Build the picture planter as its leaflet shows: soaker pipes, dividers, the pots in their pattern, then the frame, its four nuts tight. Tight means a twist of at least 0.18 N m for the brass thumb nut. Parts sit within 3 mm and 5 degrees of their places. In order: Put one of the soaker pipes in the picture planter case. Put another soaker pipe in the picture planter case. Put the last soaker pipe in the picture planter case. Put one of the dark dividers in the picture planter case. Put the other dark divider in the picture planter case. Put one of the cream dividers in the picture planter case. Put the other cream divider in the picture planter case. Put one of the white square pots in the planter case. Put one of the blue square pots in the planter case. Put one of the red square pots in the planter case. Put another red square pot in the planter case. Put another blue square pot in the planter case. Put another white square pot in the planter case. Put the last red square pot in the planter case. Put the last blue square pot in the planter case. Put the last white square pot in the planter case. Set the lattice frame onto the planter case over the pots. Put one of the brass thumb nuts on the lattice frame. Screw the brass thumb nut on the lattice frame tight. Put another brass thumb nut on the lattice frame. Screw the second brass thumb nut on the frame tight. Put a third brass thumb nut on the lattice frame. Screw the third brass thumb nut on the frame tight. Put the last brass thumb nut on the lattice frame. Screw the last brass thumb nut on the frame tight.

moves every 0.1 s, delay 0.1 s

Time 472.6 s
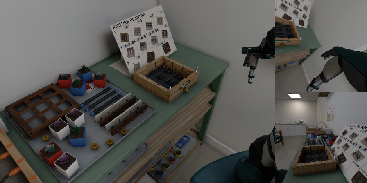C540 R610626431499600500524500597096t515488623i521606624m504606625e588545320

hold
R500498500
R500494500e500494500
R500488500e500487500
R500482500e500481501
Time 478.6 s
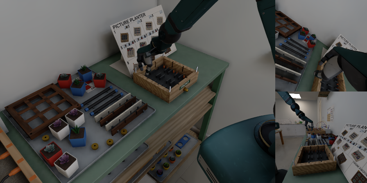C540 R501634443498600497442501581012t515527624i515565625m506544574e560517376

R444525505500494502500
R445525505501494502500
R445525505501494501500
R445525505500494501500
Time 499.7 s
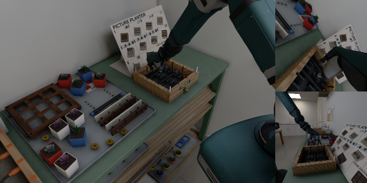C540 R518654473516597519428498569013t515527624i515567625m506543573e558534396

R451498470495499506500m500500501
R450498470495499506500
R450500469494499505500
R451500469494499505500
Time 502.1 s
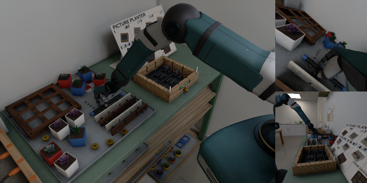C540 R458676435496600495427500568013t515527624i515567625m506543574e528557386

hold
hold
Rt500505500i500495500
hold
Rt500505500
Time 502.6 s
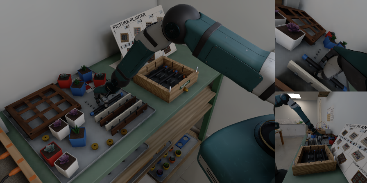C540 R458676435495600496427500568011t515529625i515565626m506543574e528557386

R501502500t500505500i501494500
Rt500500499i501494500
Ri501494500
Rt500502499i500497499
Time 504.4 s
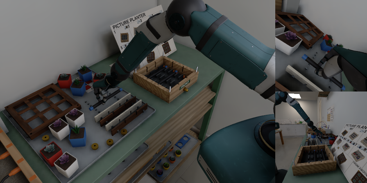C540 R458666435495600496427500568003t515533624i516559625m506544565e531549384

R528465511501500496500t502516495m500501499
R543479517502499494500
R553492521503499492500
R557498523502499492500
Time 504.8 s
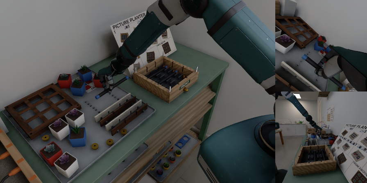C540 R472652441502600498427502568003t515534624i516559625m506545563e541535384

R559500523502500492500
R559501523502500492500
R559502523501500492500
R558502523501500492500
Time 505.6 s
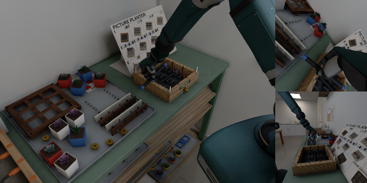C540 R520653459523597502428516568003t515534624i516559625m506545563e561529393

R555501521499501493500
R546501518499501495500
R532501513499500496500
R516500507500500498500
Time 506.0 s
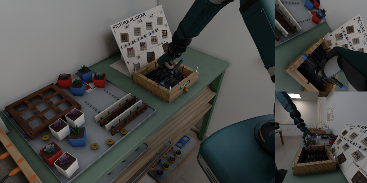C540 R540654467531595501431522569003t515534624i516559625m506545563e568530397

hold
hold
hold
R501500500t503515495
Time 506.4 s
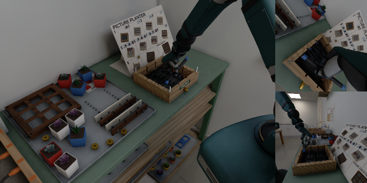C540 R543654468532595501431523569003t515534624i516559625m506545563e569530397

R501502500
R500509500
R500518501501499500500
R500524501
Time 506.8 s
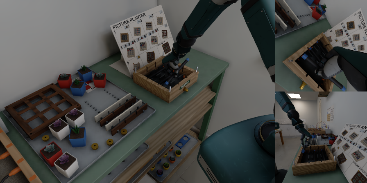C540 R543657468532595501431523568003t516534624i516559625m506545563e568532398

R500526501
R500526500
R500525500
R501520500
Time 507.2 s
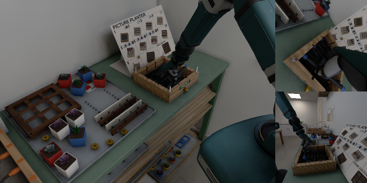C540 R543667469532595502430523568003t516534624i516559625m506545563e567537402

R501515501
R501512501
R501511500
R501507500
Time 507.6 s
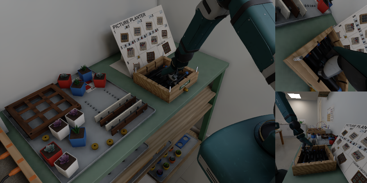C540 R543673469532595502431523568003t516534624i516559625m506545563e566542405

hold
hold
Rt501508498i501492498
Rt500501500i500501500
Rt500498500i500502500
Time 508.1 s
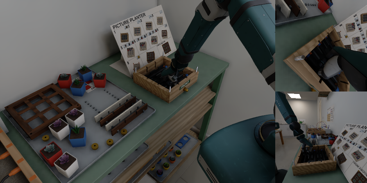C540 R543674469532595502430522568004t516533624i516558625m506545563e566543406

Rt500497500i500505500
hold
hold
Ri499505501
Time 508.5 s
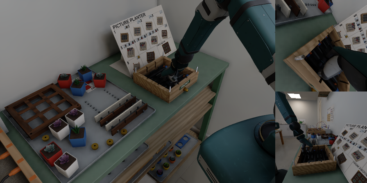C540 R543674469532595502430522568008t516530624i517559625m506545563e566543406

Ri499505501
Ri499506501
R500501500
Ri499507502
hold
Ri499508502
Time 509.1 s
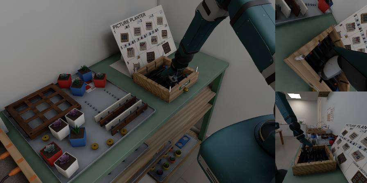C540 R543674469532595502430522568008t516529624i516560624m506545563e566543406

hold
Ri499509502
hold
Rt500500499i499510502
hold
Ri499510502
Ri499511502
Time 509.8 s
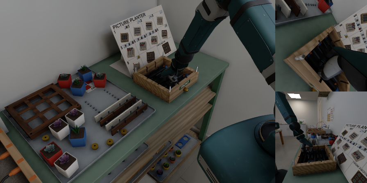C540 R543674469532595502430522568007t517531623i516561625m506545563e566543406

Rt500498501
Ri498512502
Rt499497501
Ri498512502
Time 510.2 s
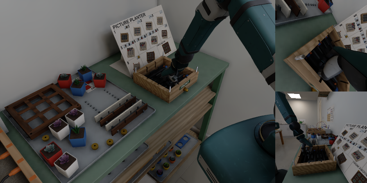C540 R543674469532595502430522568007t517531624i516561625m506545563e566543406

Rt500497500
Ri499512502
hold
hold
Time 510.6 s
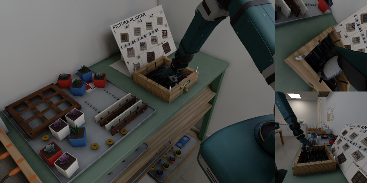C540 R543674469532595502430522568008t517530624i516562625m506545563e566543406

Ri499513502
R500495500t499500500i499502500m500499511
R500482500t499504499i500496499m500499509
R496467497t499509498i501487497m500499504
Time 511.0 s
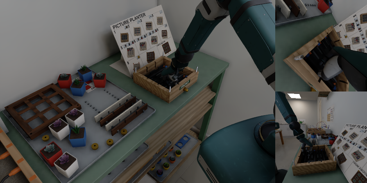C540 R543671469533595502430523568009t516531624i515565625m506543570e566541405

R490456493500500501500t500512497i502485496m500500497
R480459487500500503500t499497501i499504501m500500499
R483477489m500501503
R492494495500500501500
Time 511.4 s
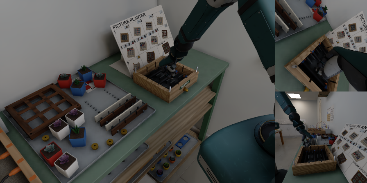C540 R538657465530595503430520568000t516536622i516557624m506543569e566532398

Rt500496501m500500502
Ri500501500m500500502
hold
R497500498
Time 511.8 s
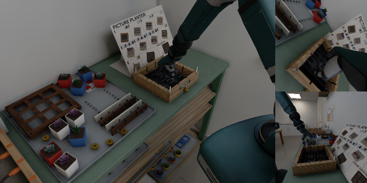C540 R537656465530595502430520568008t515530624i515563625m507544573e566530396

R488501492500500502500m500500501
R477502485501500504500
R466503477501500505500
R459504473500500506500
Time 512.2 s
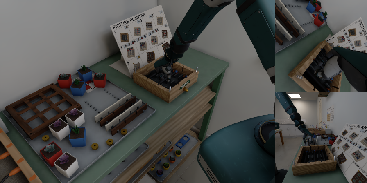C540 R528657459525597503429516568009t515530624i515563625m507544574e562530394

R456504471500501507500
R455504471500501508500
R454504470499500508500
R454504469499500507500
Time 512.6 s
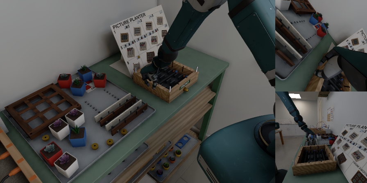C540 R512659449516599503428510569009t515530624i515563625m507544574e556530391

R454504470499500507500
R454504470498500508500
R455504470498500508500
R457504471498500507500
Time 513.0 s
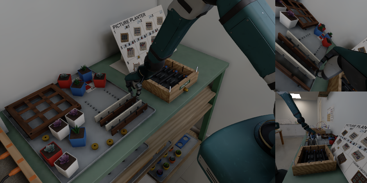C540 R491661436505600500427503569009t515530624i515563625m507544574e545533384

R464503476498500506500
R473503482498500505500
R485501490
hold
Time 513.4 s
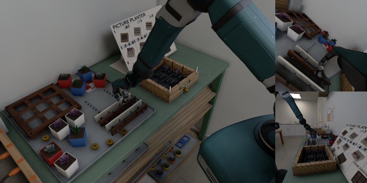C540 R480662428498600498427500569009t515530624i515563625m507544574e540534382

hold
hold
R500509499
R501517500
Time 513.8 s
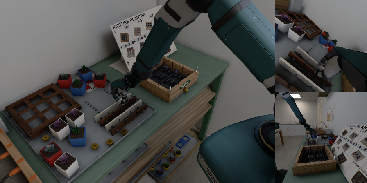C540 R480662428498600498427500569009t515530624i515563625m507544574e540535381

R501521500
R500519501
R500515500
R500511500
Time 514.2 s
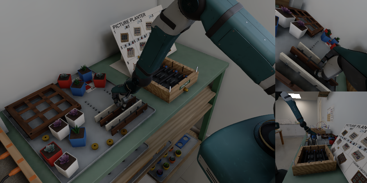C540 R480670428498600498427500569009t515530624i515563625m507544574e537540384

R500506500
hold
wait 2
Rt500504500i500496500
hold
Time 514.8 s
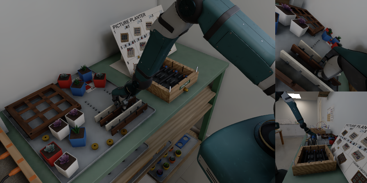C540 R480672428498600498427500569009t515530624i515563625m507544574e536542385

Rt500504500i500496500
Rt500504500i501495500
hold
Rt500504500i501495500
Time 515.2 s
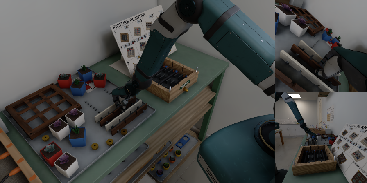C540 R480672428498600498427500569002t515534624i516559625m507544574e536542385

Rt499504500i500495500
Rt500504500i500495500
Rt500502499i500497499
Rt501505498i501494497m500500498
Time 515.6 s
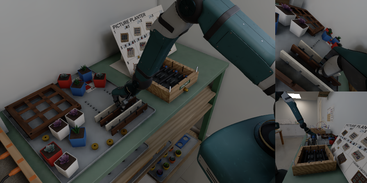C540 R480672428498600498427500569000t515537625i516555626m507544574e536542384

Rt501507497i501492496m500500497
Rt501508498i502491497
Rm500500497
Rm500500497
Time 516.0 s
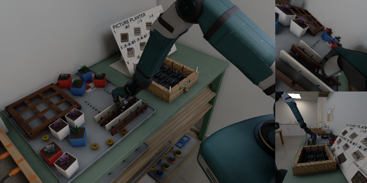C540 R480672428498600498427500569000t515538624i516555625m507544572e536542385

Ri501492497m500500497
hold
Rm500500497
R500493500
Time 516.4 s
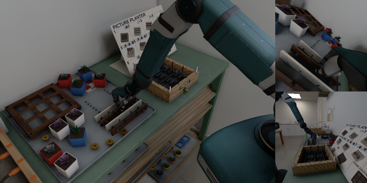C540 R480672428498600498427500569000t515538624i516554625m507544568e536542385

R500481500
R500468500m500500497
R500458500
R503452503501499499500
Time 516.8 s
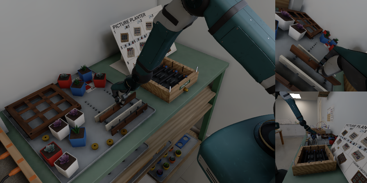C540 R480663428498600498427500569000t515538624i516554625m507544565e538537382

R508449509501500499500m500501498
R516455520502501498500
R526468533504501497500
R533483543506501496500
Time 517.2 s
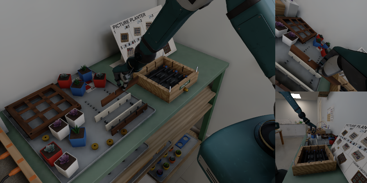C540 R486643436500600502428499569000t515538624i516554625m507545563e550523378

R536492548506501495500
R537497548506501495500
R538499549506501495500
R539500549506501494500
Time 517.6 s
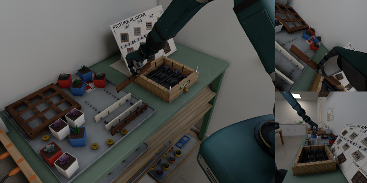C540 R501641455507599510429498570000t515538624i516554625m507545563e556524384

R539500549505501494500
R539501549505500494500
R539501549506500494500
R537504546505500494500
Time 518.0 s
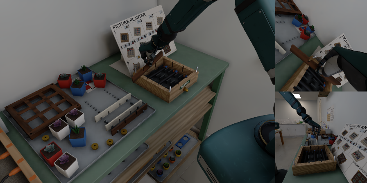C540 R514641473515598516429499570000t515538624i516554625m507545563e560527390

R533509541505500494500
R525517530
R514523516502500498500
R507525507
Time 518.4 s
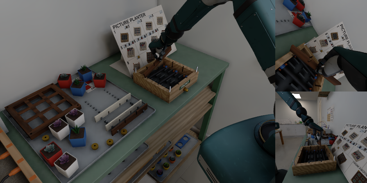C540 R526646488521595521429500570000t515538624i516554625m507545563e564534399

R506524505502500499500
R506524506
R506524505501500499500
R504519503
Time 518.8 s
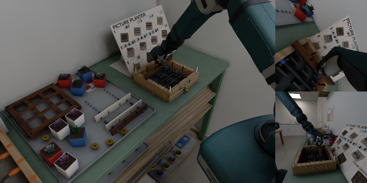C540 R529657491523595523429500570000t515538624i517554625m507545563e563543405

R502509501
R500497501501500500500
R500487500
R502483501
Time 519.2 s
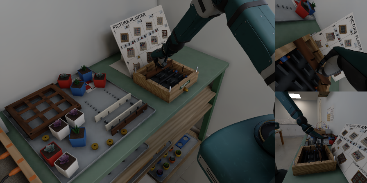C540 R529658492523595523429500570000t515538624i517554625m507545563e563544405

R505484504501500499500
R505489505
R503495503
hold
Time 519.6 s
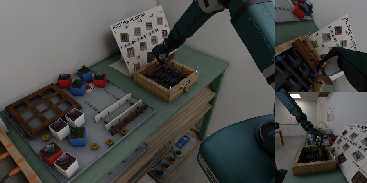C540 R531653493523594524429500570000t515538625i517554625m507545563e565541404

hold
R498504504501499499500
R496507507502497499500
R496508505502498499500
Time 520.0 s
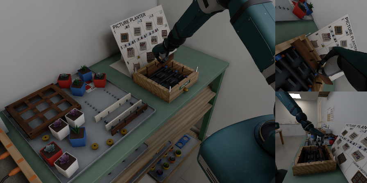C540 R530654494524594526427500569000t515538625i517554625m507545563e564543405

R498506501
R499504501
R499503501
R500503500
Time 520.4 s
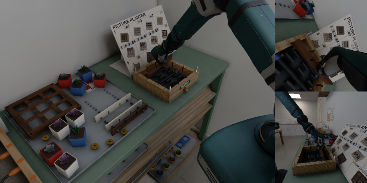C540 R530656495524593527427499568000t515538625i517554625m507545563e564544406

R502503497t501509497i501494498
R502502498
R500502501
hold
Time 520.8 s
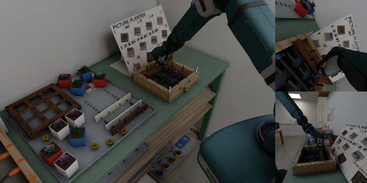C540 R530657495524593527427499568000t515538624i517554625m507545563e564544406

hold
hold
hold
hold
R503498498501503503500
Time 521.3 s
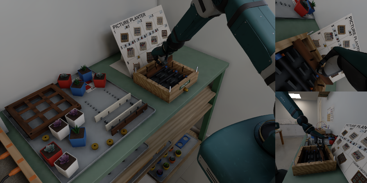C540 R530658495524593527427499568000t515538624i517555625m507545563e564545406

R505496496501505505500
R504496495
R500499497
R498501499
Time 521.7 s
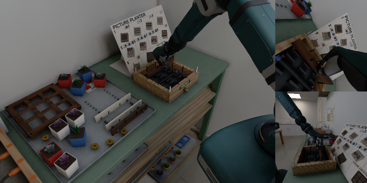C540 R531657493521594527430495571000t515538624i517555625m507545563e565543405

R498502500
R500502499
R501502499
R501502500
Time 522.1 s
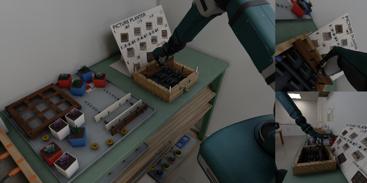C540 R531657493521594527430495571000t515538624i517555625m507545563e564543405

R499502500
R499503500
hold
R500502499
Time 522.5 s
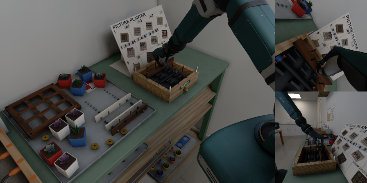C540 R531658493521594527430495571000t515538624i516555626m507545563e564544406

hold
hold
hold
R500496499
R500493499
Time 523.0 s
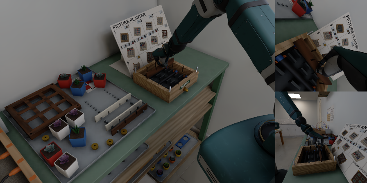C540 R531658493521594527430495571000t515539624i516555626m507545563e564544406

R501495500
R502498501
R501500502
R500501502
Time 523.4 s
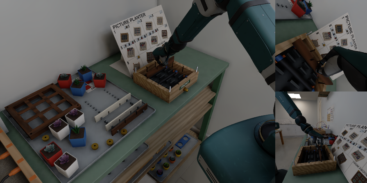C540 R531657493521594527430496571000t515539624i516555626m507545563e565543405

R501502500
R502502499
R501502500
R499502501
